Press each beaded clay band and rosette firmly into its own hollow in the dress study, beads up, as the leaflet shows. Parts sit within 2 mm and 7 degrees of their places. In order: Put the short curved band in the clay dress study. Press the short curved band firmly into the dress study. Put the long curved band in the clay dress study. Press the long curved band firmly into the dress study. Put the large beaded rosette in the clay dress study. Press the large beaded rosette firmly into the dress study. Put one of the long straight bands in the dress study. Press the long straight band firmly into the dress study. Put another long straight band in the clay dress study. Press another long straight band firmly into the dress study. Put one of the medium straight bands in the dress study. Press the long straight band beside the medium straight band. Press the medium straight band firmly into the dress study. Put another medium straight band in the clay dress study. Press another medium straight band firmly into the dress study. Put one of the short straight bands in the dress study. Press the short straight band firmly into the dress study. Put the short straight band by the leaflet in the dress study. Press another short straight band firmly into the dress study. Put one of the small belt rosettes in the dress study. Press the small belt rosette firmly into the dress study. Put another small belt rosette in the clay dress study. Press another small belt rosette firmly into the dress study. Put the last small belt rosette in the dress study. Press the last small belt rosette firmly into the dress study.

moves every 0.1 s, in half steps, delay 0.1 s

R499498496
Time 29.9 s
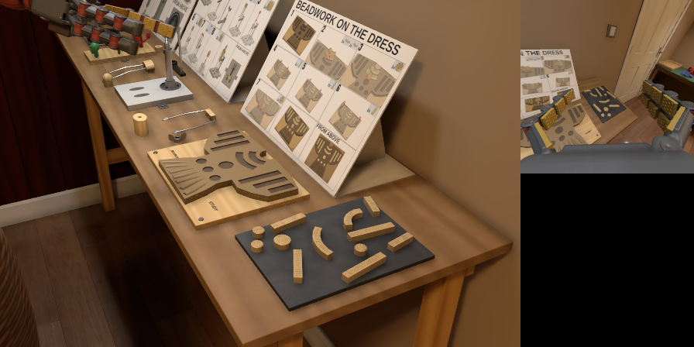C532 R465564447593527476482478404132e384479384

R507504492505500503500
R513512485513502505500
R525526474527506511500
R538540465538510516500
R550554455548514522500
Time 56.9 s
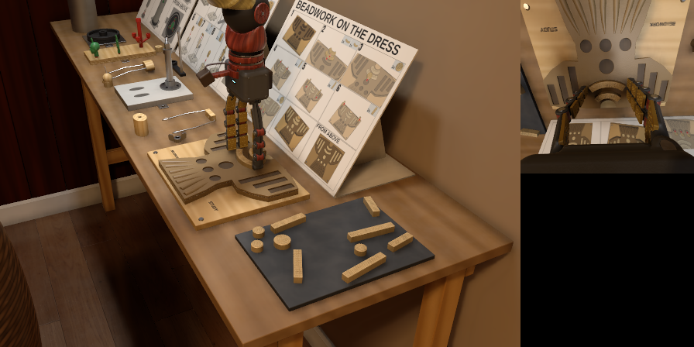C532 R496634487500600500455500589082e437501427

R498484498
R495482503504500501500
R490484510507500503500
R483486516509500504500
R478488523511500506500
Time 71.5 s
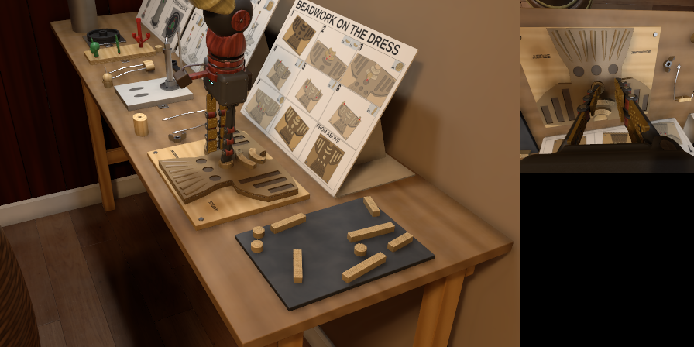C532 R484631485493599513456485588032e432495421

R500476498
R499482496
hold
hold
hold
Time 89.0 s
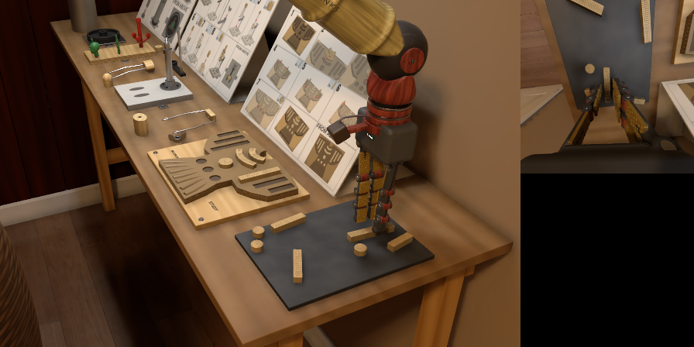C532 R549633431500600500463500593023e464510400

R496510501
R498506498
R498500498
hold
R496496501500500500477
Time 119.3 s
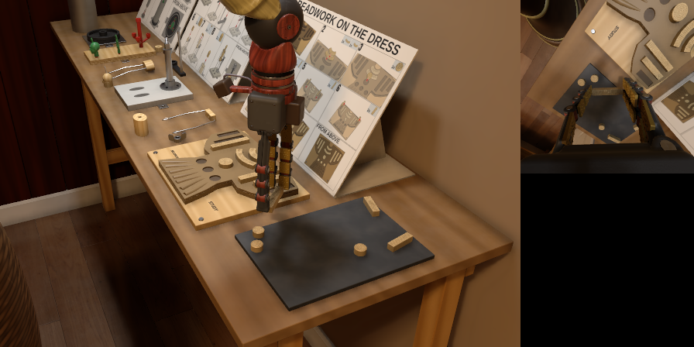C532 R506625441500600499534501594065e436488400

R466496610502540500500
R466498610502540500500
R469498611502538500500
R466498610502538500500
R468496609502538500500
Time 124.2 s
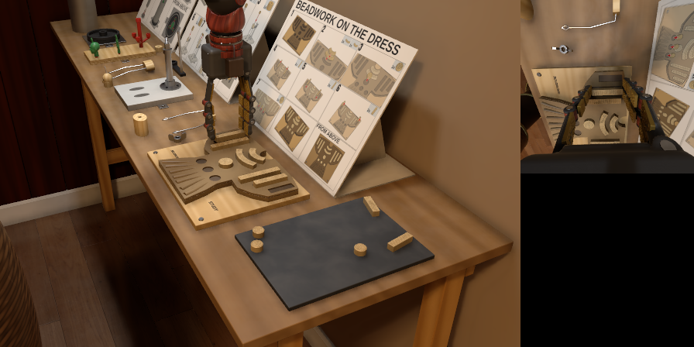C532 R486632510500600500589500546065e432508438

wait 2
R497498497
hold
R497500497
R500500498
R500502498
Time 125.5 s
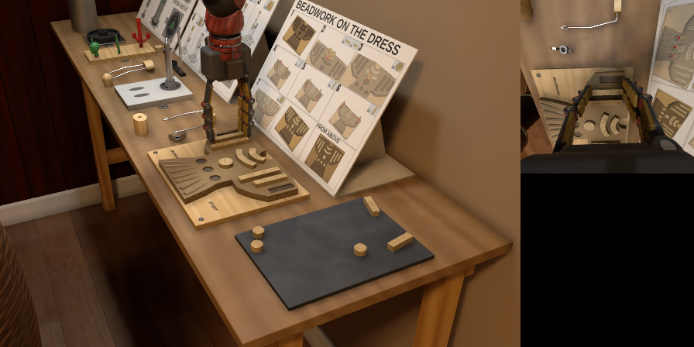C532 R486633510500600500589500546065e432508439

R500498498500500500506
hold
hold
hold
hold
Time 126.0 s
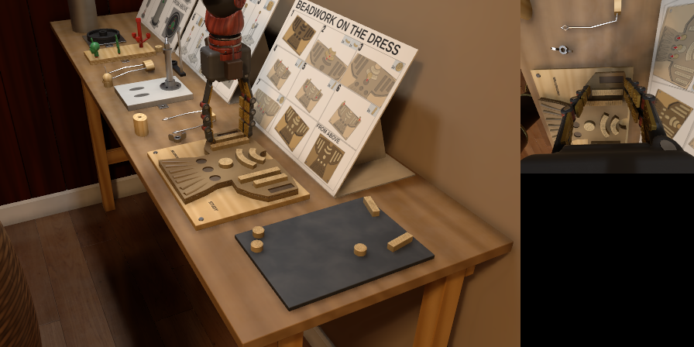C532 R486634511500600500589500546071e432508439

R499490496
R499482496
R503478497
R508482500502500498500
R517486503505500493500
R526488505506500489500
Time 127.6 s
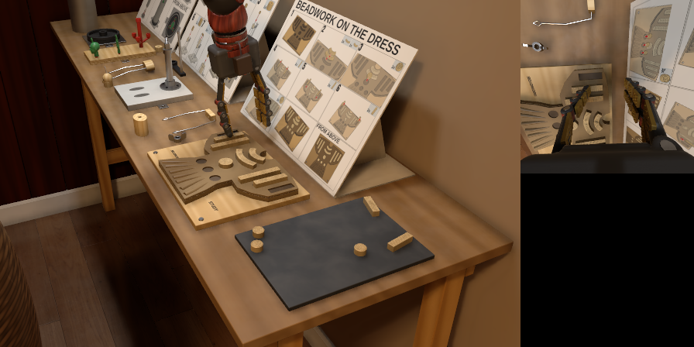C532 R495631513514599507588484545071e431507437

hold
hold
hold
R502498498
R504488499
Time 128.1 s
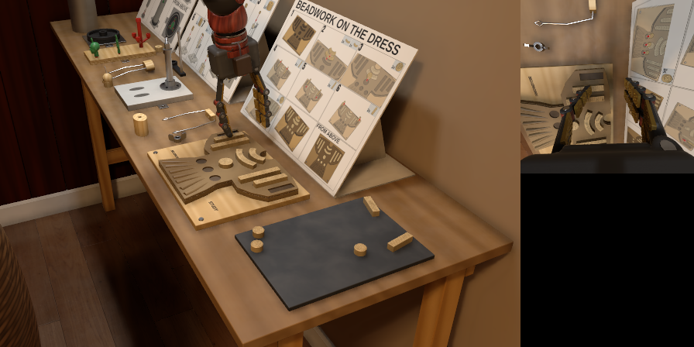C532 R495631513513599507588485545072e432507437

R504480499
R499474496
R497480495
hold
hold
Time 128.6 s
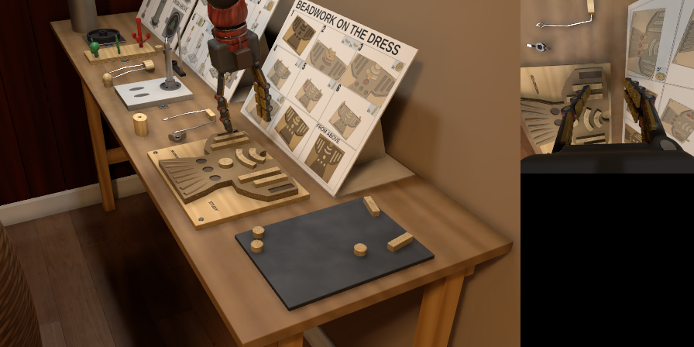C532 R495628513514599507588484545071e431505436

hold
hold
hold
R506490482500500500487
R517486464500498500500
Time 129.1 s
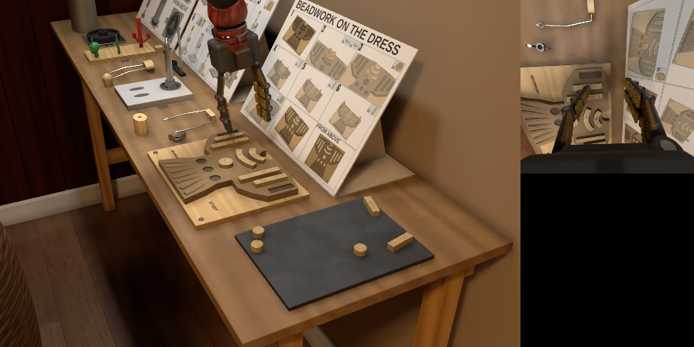C532 R495628513514599507588484545071e431505436

R531486436498498502500
R543490413498498502500
R550496397497496503500
R551496393497494503500
R551496395495494503500
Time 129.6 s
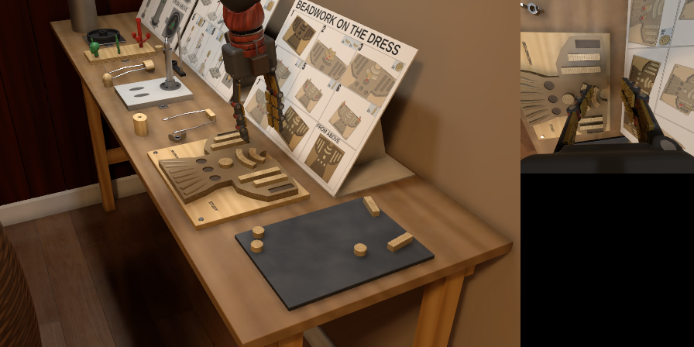C532 R504626496513599506587486547058e434500427

R551496395495494503500
R551498395495494503500
R553496395497494503500
R555496396495494505500
R558496400495494505500
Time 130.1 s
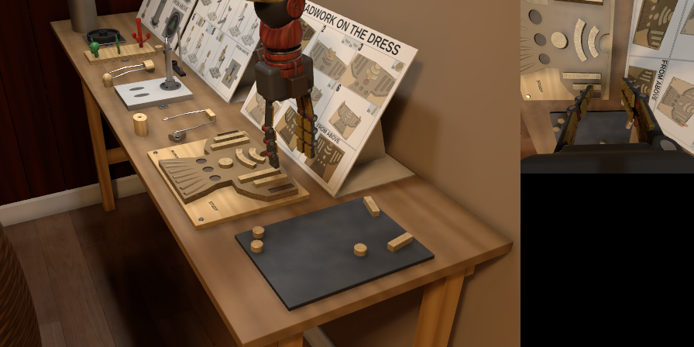C532 R518626469509600503584490553058e442497415

R563498405497494505500
R568498406497494505500
R573496411497494505500
R576496416497494505500
R579498422497494505500
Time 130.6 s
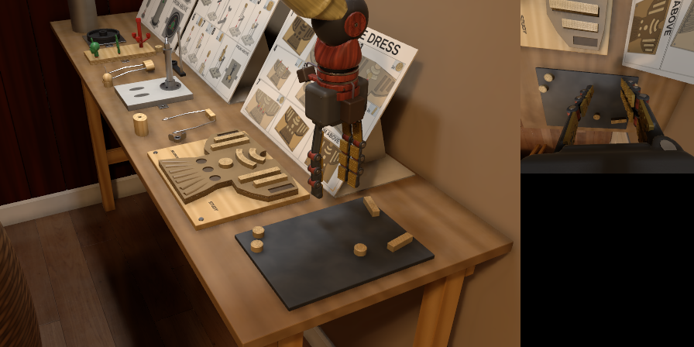C532 R534626447504600501582496557058e453500405

R581498427498496502500
R574502435498496502500
R562506444
R545512460500498500500
R529518473
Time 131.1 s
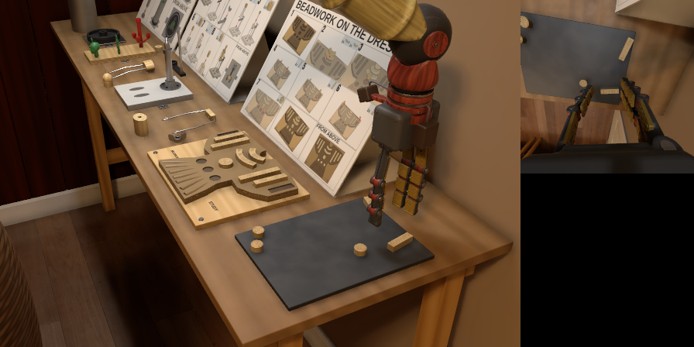C532 R556627426499600500579500561058e467509398

R512518487
R501514496
R498504500
Re501534504
Re501530504
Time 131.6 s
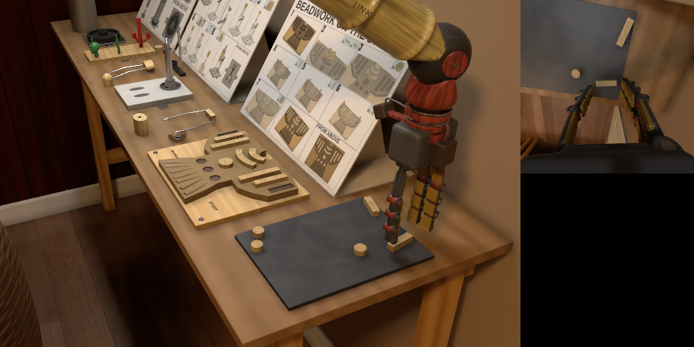C532 R561632423499600500579500561058e471514397

hold
hold
Re505520505
Re505520505
Re505520505
Re505520505
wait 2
Re505520505
Re505520505
R494496501
hold
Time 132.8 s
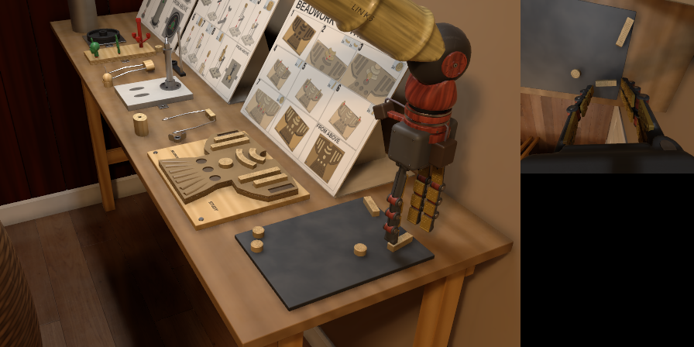C532 R561632423500600500579500561058e470515397

R494496501
hold
hold
R497504497
R497512495
R497518495
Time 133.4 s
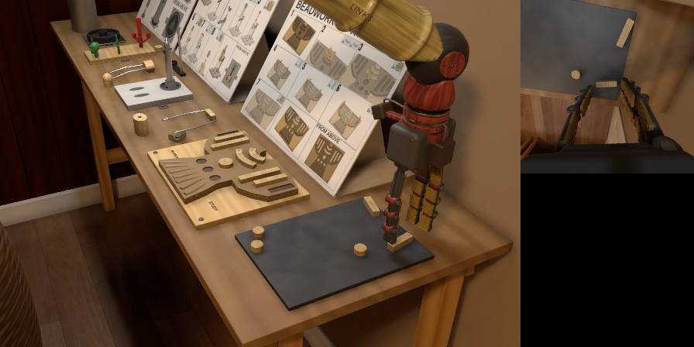C532 R560632423500600500579500561058e470515397

R498514498
R498510500
R496506501
Re505524505
hold
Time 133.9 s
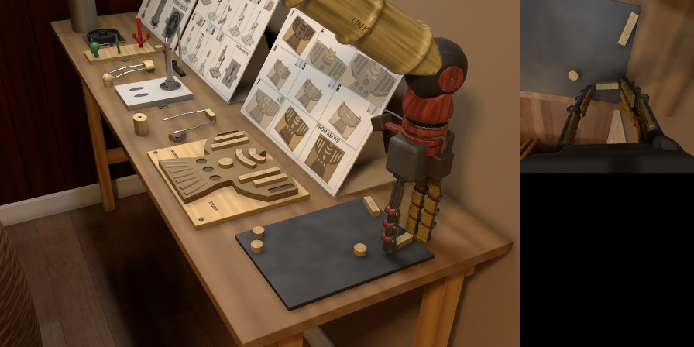C532 R560637423500600500579500561058e471518397

hold
R498496498500500500460
R498496498500500500460
R498496498500500500460
hold
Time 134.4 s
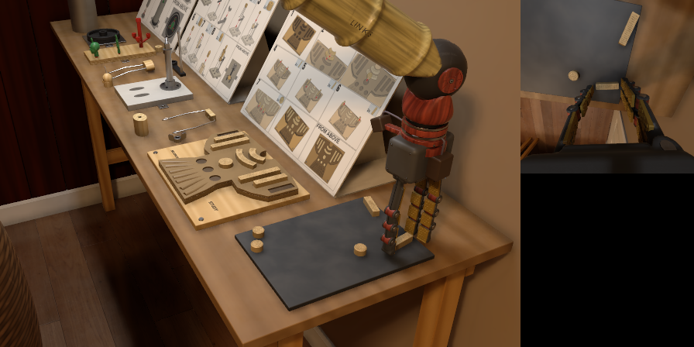C532 R560637423500600500579500561058e471519397

R496496501500500500460
R496496501500500500460
R496496501500500500490
R498496498500500500490
R498496498500500500490
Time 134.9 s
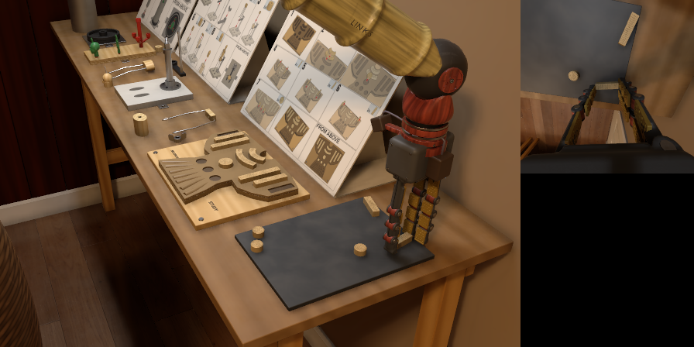C532 R560637423499600500579500561047e471519397

hold
hold
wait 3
R496480501
R495460503
R481440514500502498500
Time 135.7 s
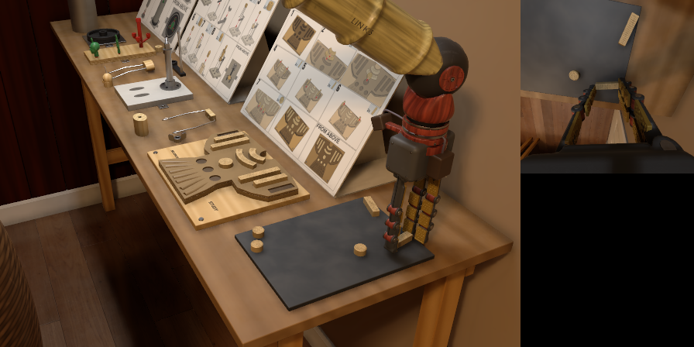C532 R560636422499600500579500561047e471518397

R459436529500504500500
R437450548498506500500
R423472561498508500500
R416490567498510502500
R414494568500512502500
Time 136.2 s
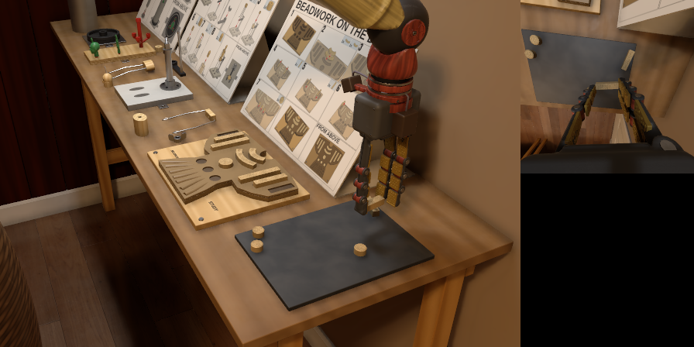C532 R547624433501600499582500557047e461505400

R416496565500512502500
R416494565500510502500
R417496563500508502500
R421498560500508500500
R432500554502508500500
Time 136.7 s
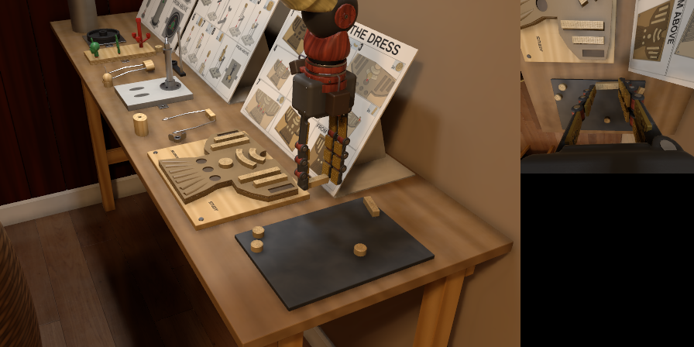C532 R527624449500600499587500550047e449498407

R442502545502506502500
R456510532
R470514523500502502500
R484514512
R494510501
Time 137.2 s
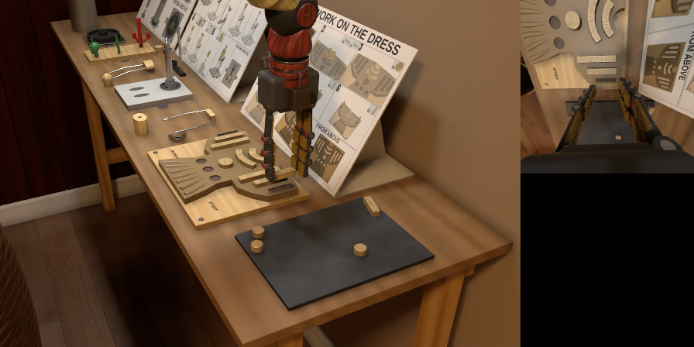C532 R513627460500600500589501546047e443496412

R500504498
hold
hold
Re496518499
Re496518499
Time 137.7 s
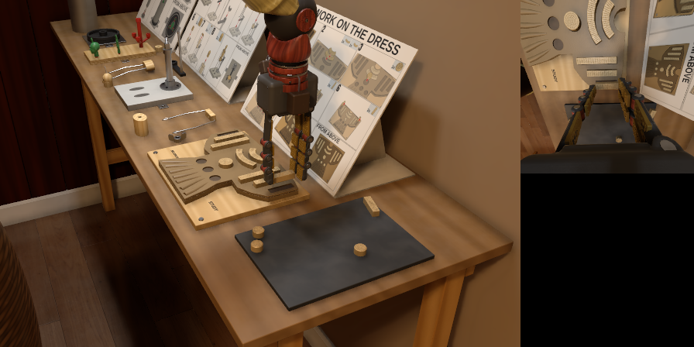C532 R513629460499600500589501546047e443497413

hold
hold
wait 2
R500498498
R499500496
hold
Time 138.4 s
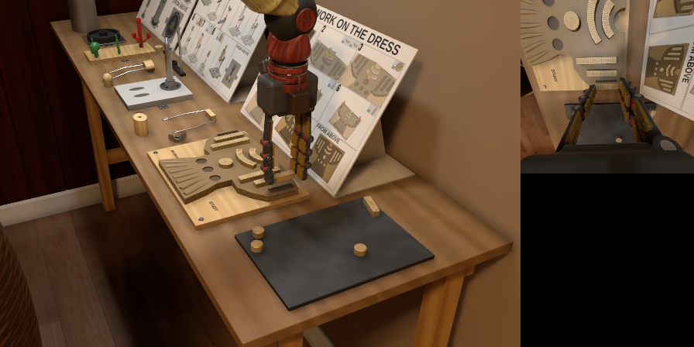C532 R513629460499600500589501546047e443498412

hold
hold
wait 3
R497502497
R495510495500502500500
R495514495
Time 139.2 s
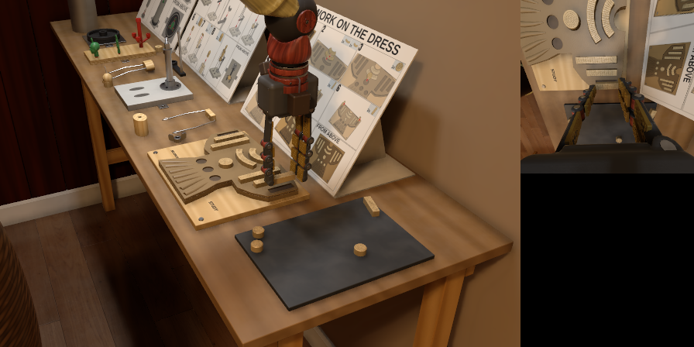C532 R514629460499600500589501546047e443498412

R498512498
R500508500
R500504500
R498502498
R498500498
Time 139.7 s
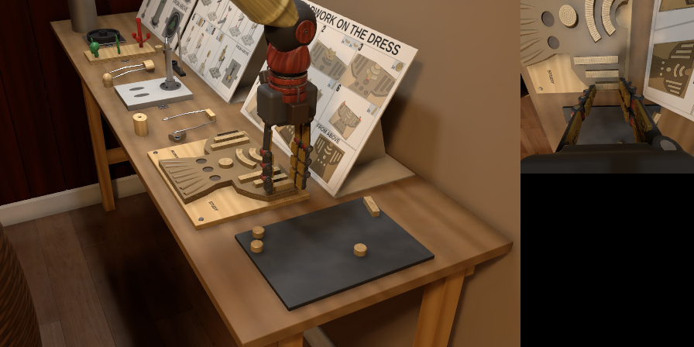C532 R513633459499600500589501545047e444500413

R498500498
hold
hold
R498498498500500500510
R498498498500500500506
hold
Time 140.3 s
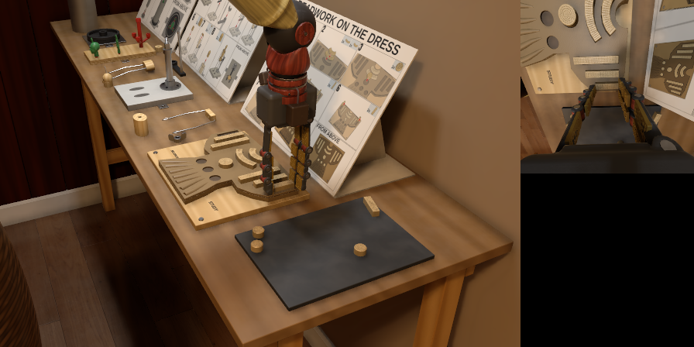C532 R513634459499600500589501545047e444501413

hold
hold
hold
R500494498
R500486498
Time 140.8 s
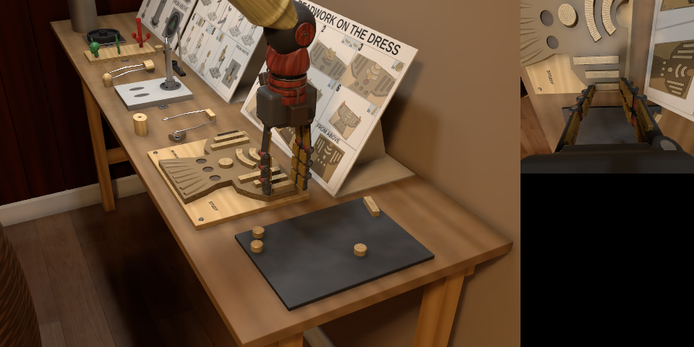C532 R513634459499600500589501545053e444501413

R500478500
R502478502501500496500
R505484505503500493500
R510488510504500491500
R515490513506500489500
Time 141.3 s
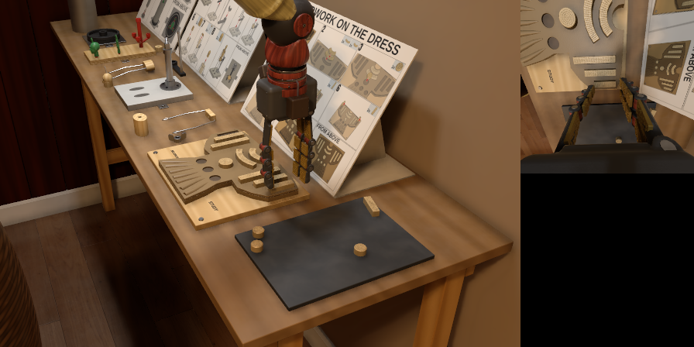C532 R514630460502600501589497545053e442498412

R519492514507500486500
R519494514507500486500
R515498511506500489500
R508502507504500491500
R502504502
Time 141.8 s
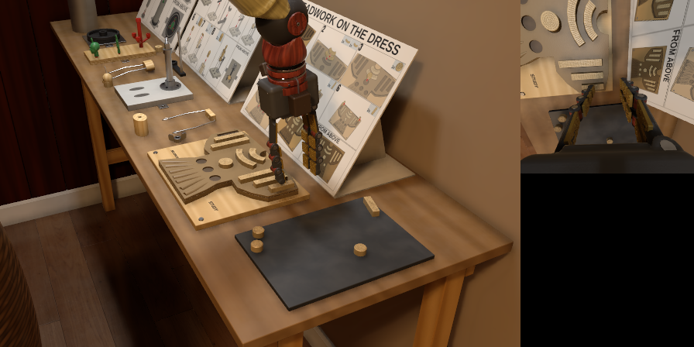C532 R519630464513599506588486544053e441498412

R498506500
R496508499
R495508497
R495510497
R495512497
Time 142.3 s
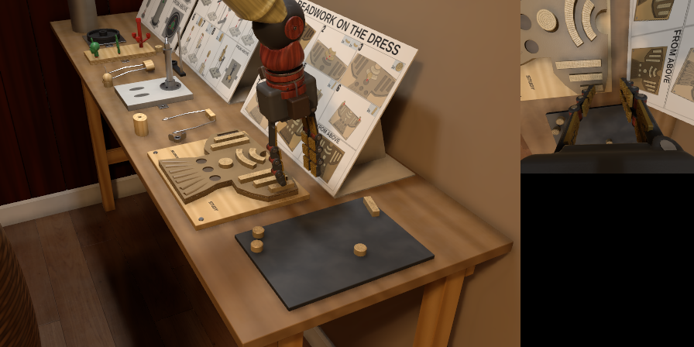C532 R519631464514599507588484544053e441498412

hold
hold
hold
R502500500
R502490502
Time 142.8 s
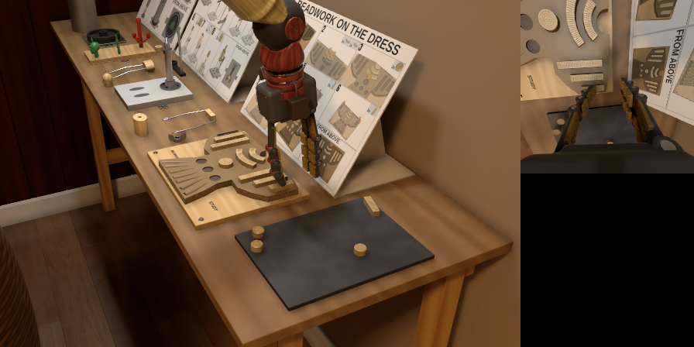C532 R519631464513599507588485544053e441499412

R502482502
R500476498
R497480497
hold
hold
